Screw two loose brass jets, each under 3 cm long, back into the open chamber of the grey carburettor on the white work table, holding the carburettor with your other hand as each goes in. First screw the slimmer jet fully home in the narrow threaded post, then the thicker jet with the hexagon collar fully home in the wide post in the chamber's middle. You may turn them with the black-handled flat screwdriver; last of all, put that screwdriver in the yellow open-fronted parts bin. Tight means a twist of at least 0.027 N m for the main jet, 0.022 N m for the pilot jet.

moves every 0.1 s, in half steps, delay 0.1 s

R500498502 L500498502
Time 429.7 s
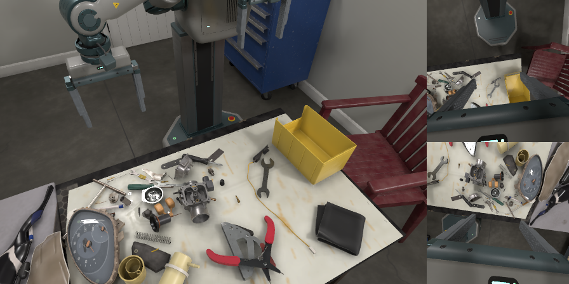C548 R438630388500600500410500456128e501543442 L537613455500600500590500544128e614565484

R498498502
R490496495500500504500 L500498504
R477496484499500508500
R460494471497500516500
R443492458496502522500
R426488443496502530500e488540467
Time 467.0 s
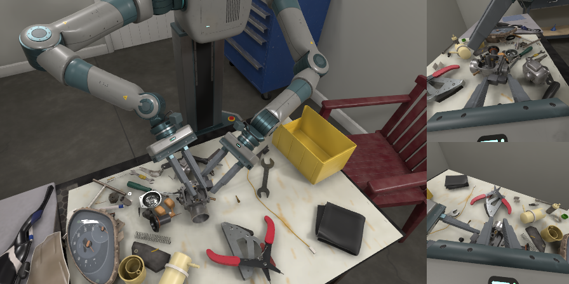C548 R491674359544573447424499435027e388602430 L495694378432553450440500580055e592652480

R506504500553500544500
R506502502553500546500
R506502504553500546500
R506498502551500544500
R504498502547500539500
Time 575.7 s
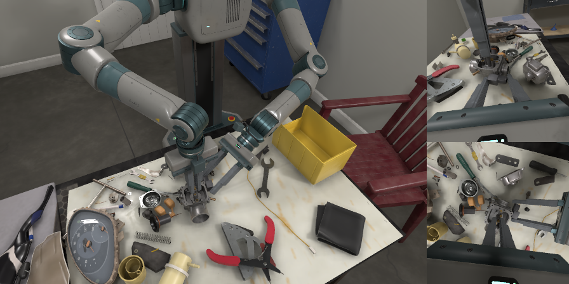C548 R487681366500600500587500549011e419596415 L495695378432553450441500580054e591653481

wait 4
R500500502
hold
hold
R498500502498524500500e504498498
R498500502498550500500
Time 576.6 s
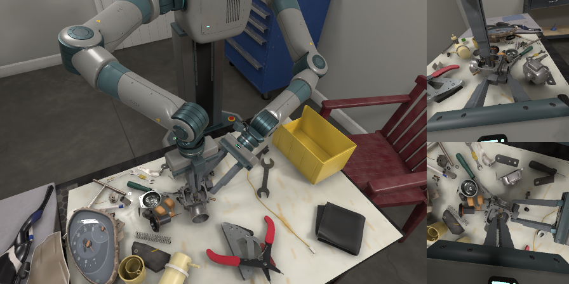C548 R487681366500600500587500549007e419596415 L495695378432553450441500580054e591653481

R498500502500586500500
R500500502500610500500e510494497
R500500502502624500500
R500500502500630500500
R500500502500630500500
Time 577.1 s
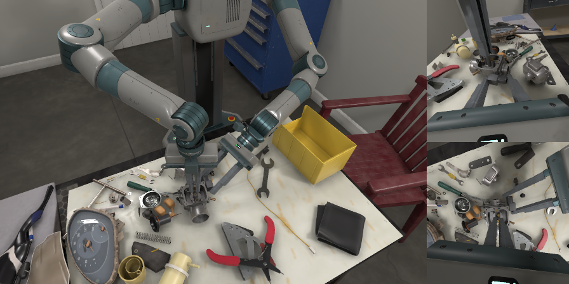C548 R487681366500600500598500482007e419594415 L495695378432553450441500580054e591653481

R500500502500632500500e506498498
R500500502500632500500
R502500502500632500500e508494499
R502500502500630500500
R502500502500630498500e506496498
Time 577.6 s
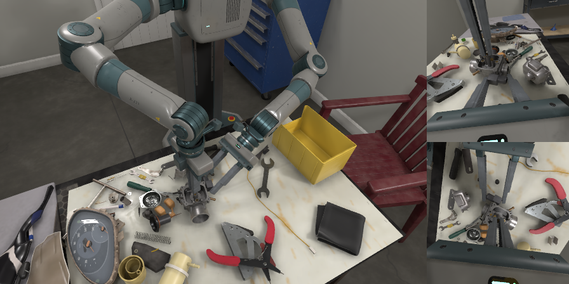C548 R487681366500600500541500409007e419593415 L495695378432553450441500580054e591653481

R502500502500630498500
R502500500500630498500e506496498
R502500500500630500500
R502500500500632500500e508494499
R502500500500632500500
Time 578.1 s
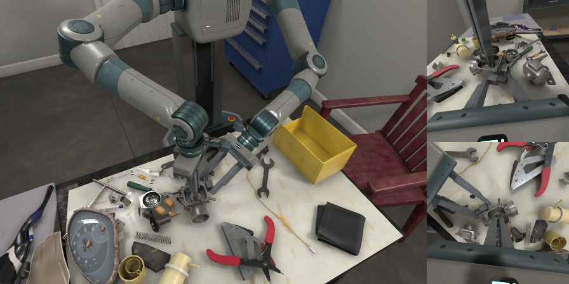C548 R487681367500600500449500414007e420592415 L495695378432553450441500580054e591653481

R502500500500632498500e510494497
R502500498500630500500
R500500498500630500500
R500500498500630500500e508494499
R500500498498630500500
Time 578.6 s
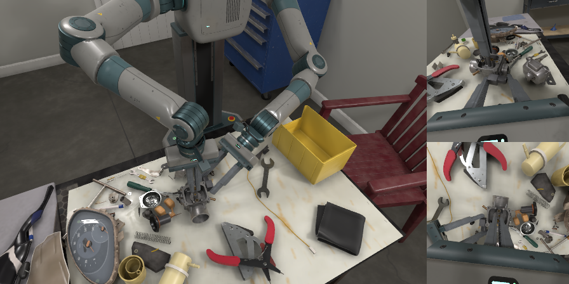C548 R487681367500600501400500494006e421590415 L495695378432553450441500580054e591653480

R500500498498630500500
R500500498498632500500e508490499
R500500498500632500500
R500500498500632500500
R498500500500630500500
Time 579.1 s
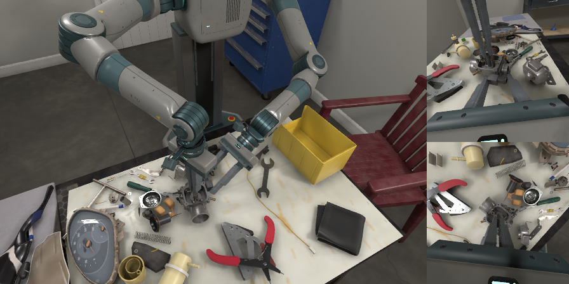C548 R488681367500600501438500579006e422588415 L495695378432553450441500580054e591653481

R498500500498624500500e508492499
R498500500498588500500
hold
hold
hold
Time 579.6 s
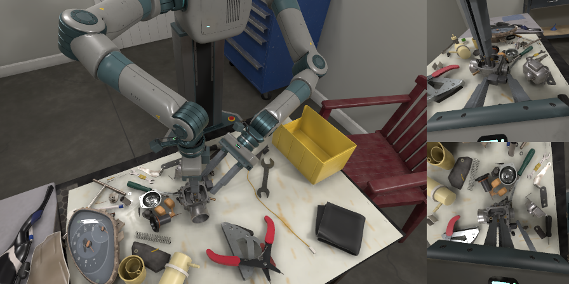C548 R488681366501600500501500600006e422586415 L495695378432553450441500580054e591653480

hold
R498498500500500502510
R498498500500500502508
hold
R502494502498494500500
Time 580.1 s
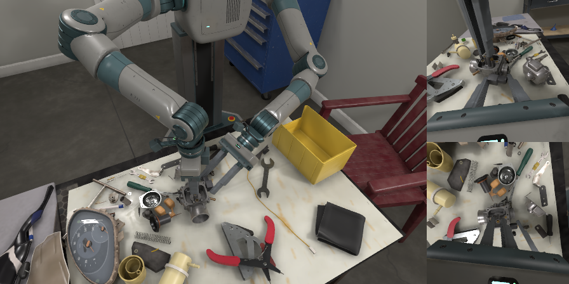C548 R487682366500600500502500600015e422586415 L495695378432553450441500580054e591653481

R502492502498460500500
R502492502498422500500
R500496502500390500500e502510498
R500498502500374500500
R500498502500366500500
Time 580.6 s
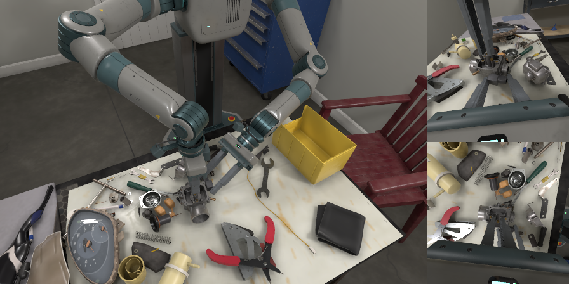C548 R487681366500600500457500590014e421587415 L495695378432553450441500580054e591653481

R500498502498362500500e500516498
R502496502498362500500
R502496502498362500500
R502498504498364502500e506512496
R500498504498364502500
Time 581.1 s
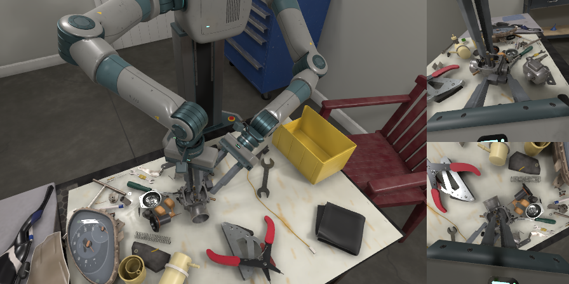C548 R487681366501600500401501512014e420590415 L495695378432553450441500580054e591653481

R502498504498362502500e508506497
R502496502500362500500
R500498502500362500500
R500498502500364500500e504508498
R500498502498364500500
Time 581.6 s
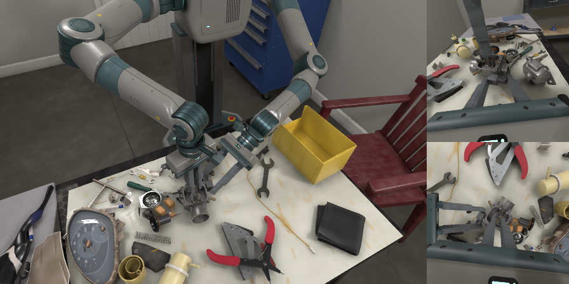C548 R487681366500600500438501422014e420592415 L495695378432553450441500580054e591653481

R502498502498362502500
R502496502498362500500
R500498504498362500496e502510498
R500496502498364500500
R500498504498364500500
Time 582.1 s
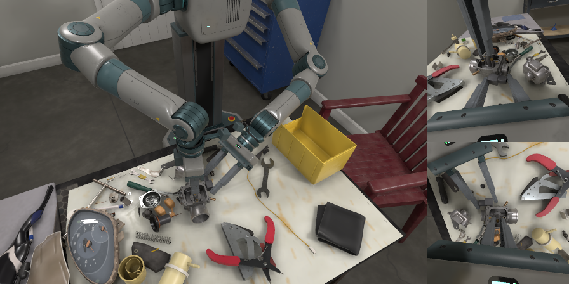C548 R487681366500600500534500406010e419593415 L495695378432553450441500580054e591653481

R500498502498364500500e504506498
R500498502498362500500
R502496502498362502500
R502496504498362502500e504510498
R502498504498362502500
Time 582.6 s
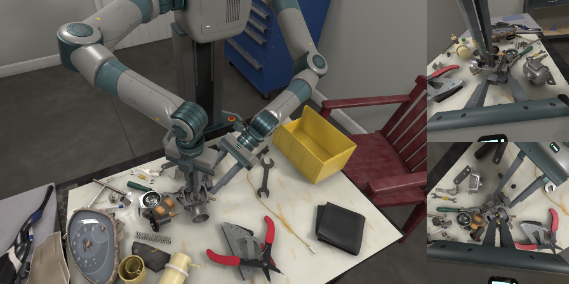C548 R487681366500600500598500480010e419595415 L495695378432553450441500580054e591653481

R500498502500370500500e502506500
R500500502500408500500
R500502502500452500500
hold
hold
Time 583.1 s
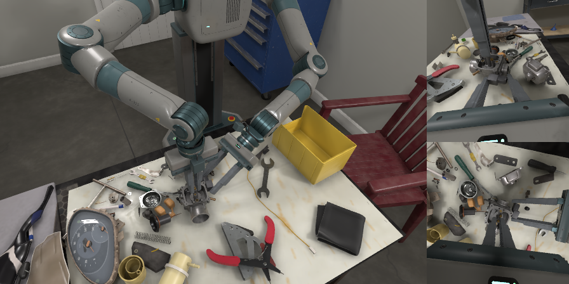C548 R487681366500600500587500549010e419595415 L495695378432553450441500580054e591653481

hold
R502500502500500500490
hold
hold
hold
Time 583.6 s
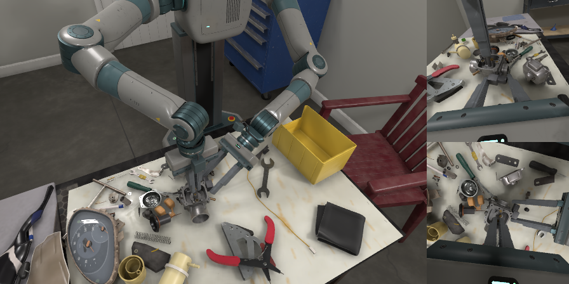C548 R487681366500600500587500549006e419595415 L495695378432553450441500580054e591653481

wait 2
R500500502500524500500
R500500502500552500500
R500500502500588500500e506496498
R500500502500614500500
R500500502500630500500
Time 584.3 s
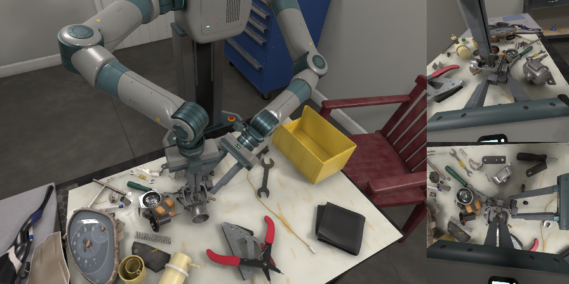C548 R487681366500600500600500510006e419595415 L495695378432553450441500580054e591653481

R500500502500636500500e506498498
R500500502500638500500
R500500502500640500500
R500500500502638500500e510500497
R500500502500638500500
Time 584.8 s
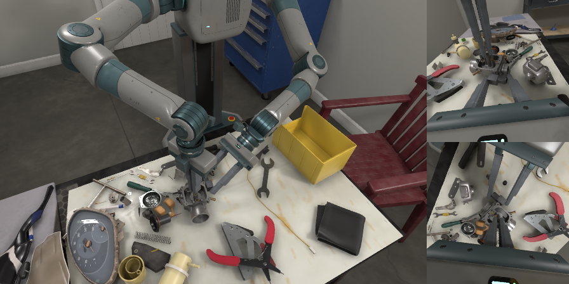C548 R487681366500600500561500421006e419594415 L495695378432553450441500580054e591653480

R500500502500638500500e510494497
R500500500500638500500
R500500500500638500500e510496497
R502500500500638500500
R500500500500638500500e508492499
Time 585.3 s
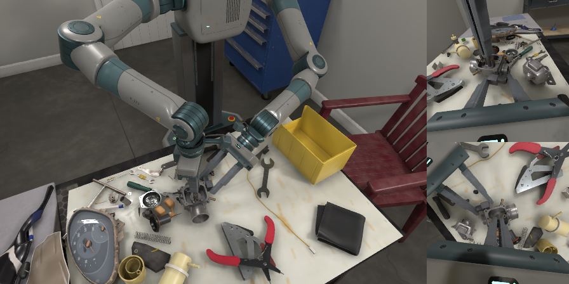C548 R487681366500600500465500407006e420593415 L495695378432553450441500580054e591653481

R502500500500636500500
R500500500500636500500
R500500500500630500500e510496497
R500500500500592500500
R500500502498550500500
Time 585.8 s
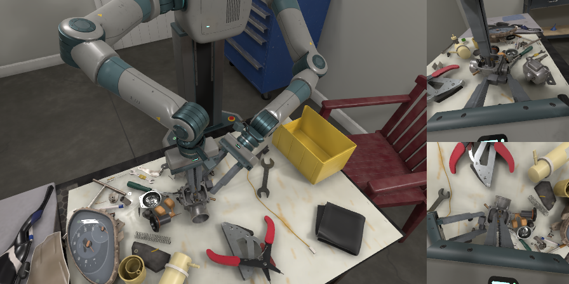C548 R487681366500600500403500474006e420591415 L495695378432553450441500580054e591653481

R500500502
hold
hold
hold
R500500502500522500500
R500500502500542500500
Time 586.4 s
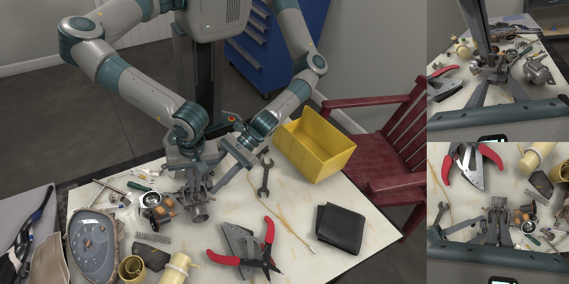C548 R487681366500600500402500482006e420590415 L495695378432553450441500580054e591653481

R500500502500544500500
R500500502500530500500
R500500504500514500500
hold
hold
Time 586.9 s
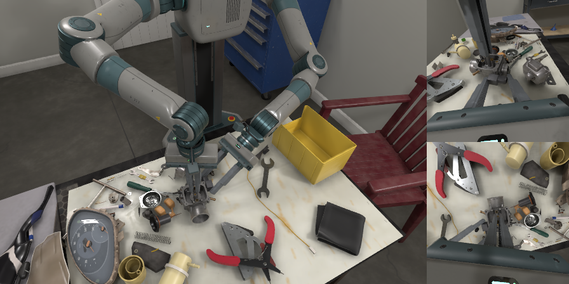C548 R487681366500600500400500505006e420590415 L495695378432553450441500580054e591653481

hold
R500500502500522500500
R500500502500542500500e510498497
R500500502500544500500
R500500504500530500500
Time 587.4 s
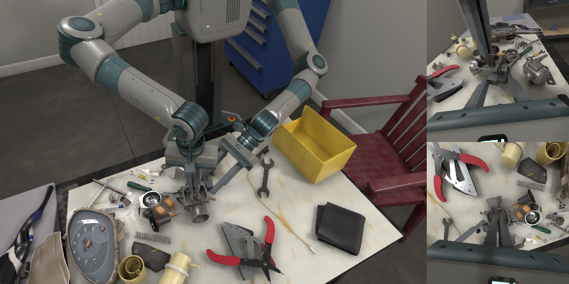C548 R487681366500600500402500520006e420590415 L495695378432553450441500580054e591653481

R500500504500514500500
hold
hold
hold
R500500502500524500500
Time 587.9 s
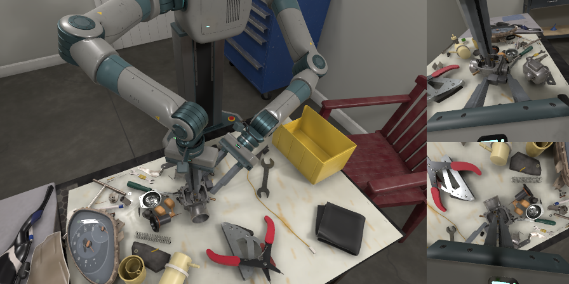C548 R487681366500600500404501529006e420590415 L495695378432553450441500580054e591653481

R500500502500544500500
R500500502500544500500
R502500504500530500500
hold
hold
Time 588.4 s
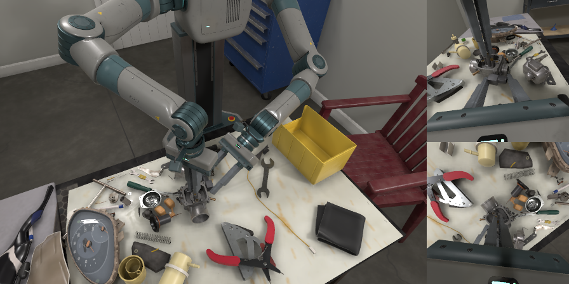C548 R487681366500600500414501551006e420590415 L495695378432553450441500580054e591653481

hold
hold
R500500502500522500500e510498497
R500500502500542500500
R502500502500544500500
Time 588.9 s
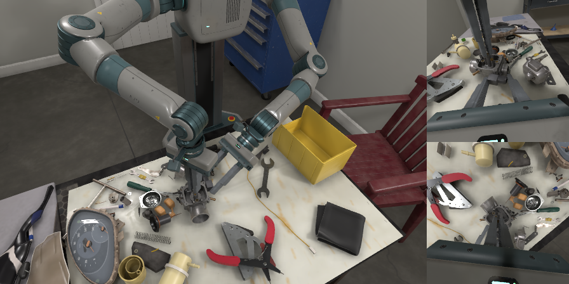C548 R487681366500600500418500557006e421589415 L495695378432553450441500580054e591653481

R502500502500530500500
R502500502500516500500
R502500502500506500500
hold
hold
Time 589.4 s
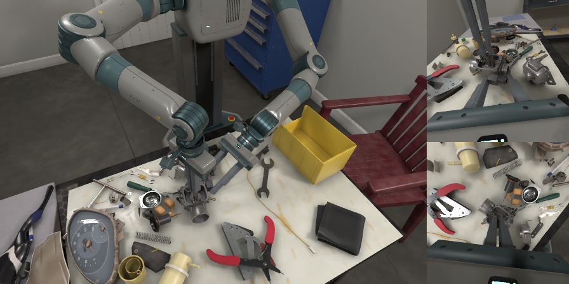C548 R487681366500600500430500571006e421589415 L495695378432553450441500580054e591653481

R502500502500522500500
R502500502500544500500
R502500502500544500500
R502500502500530500500
R502500502498514500500
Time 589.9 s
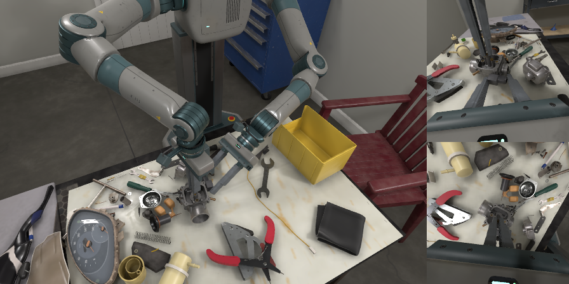C548 R487681366500600500445500584007e421589415 L495695378432553450441500580054e591653481

hold
hold
hold
R500500500500522498500e506498498
R500500500500542498500
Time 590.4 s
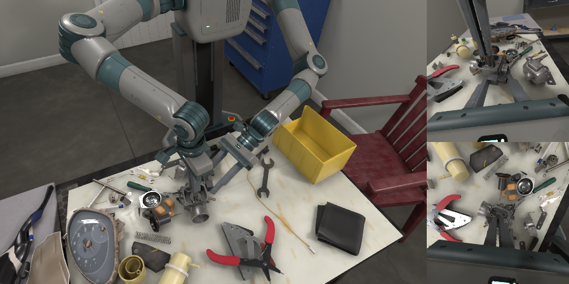C548 R487681366500600500449500586007e421588415 L495695378432553450441500580054e591653481

R500500500500544500500
R502500500500530500500
hold
hold
hold
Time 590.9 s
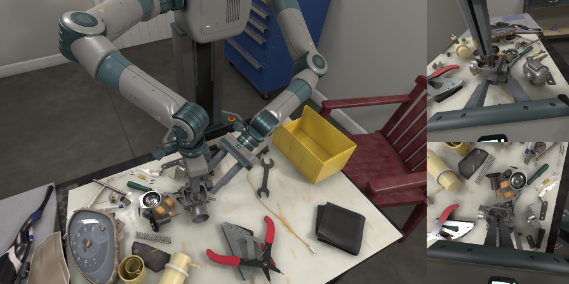C548 R487681366500600501471499596007e422588415 L495695378432553450440500580054e591653481

R500500500498500500500
hold
hold
hold
R502500502498522500500
R502500500500542500500
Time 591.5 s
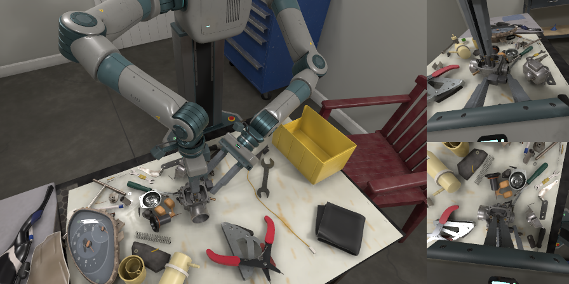C548 R487681366500600500472500596007e421588415 L495695378432553450440500580054e591653481

R502500500500544500500
R500500500500528500500
R500500500498512500500
R500500500498504500500
hold
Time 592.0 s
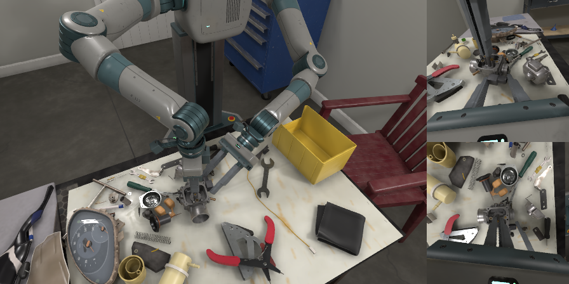C548 R487681366500600500495500600006e422588415 L495695378432553450440500580054e591653481

hold
hold
R500498500498498500510
R500498500498498500508
R500496502
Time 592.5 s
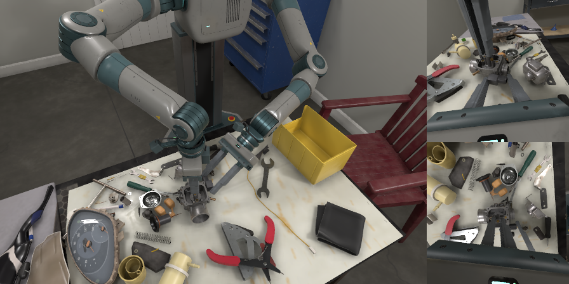C548 R487681366500600500495500600015e421588415 L495695378432553450440500580054e591653481

R500494502500492500500
R500494502500460500500e506500498
R500496502500424500496
R502496502498396500500
R500496502498386500500e504512496
